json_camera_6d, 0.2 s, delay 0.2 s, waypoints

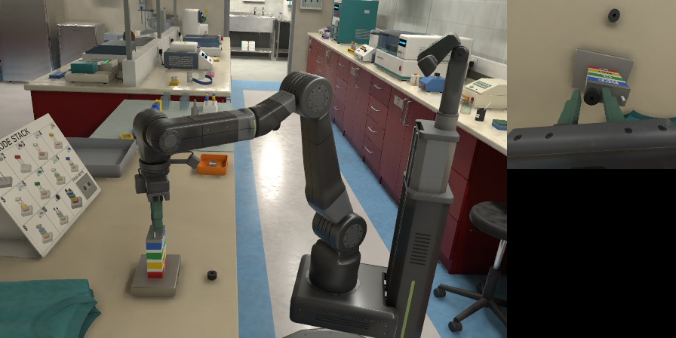R -228 119 1075, -5 93 36, 32 36 -88, 32. Base. Camera 664, 4 -93 -37
{"arm": {"position": [-0.228, 0.119, 1.075], "rotation": [0.946, -0.075, 0.316, 0.321, 0.359, -0.876], "gripper": 0.032}, "base": [0.000, 0.000, 0.000]}

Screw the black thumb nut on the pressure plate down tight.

{"arm": {"position": [-0.227, 0.120, 1.076], "rotation": [0.949, -0.076, 0.306, 0.312, 0.365, -0.877], "gripper": 0.019}, "base": [0.000, -0.001, 0.000]}
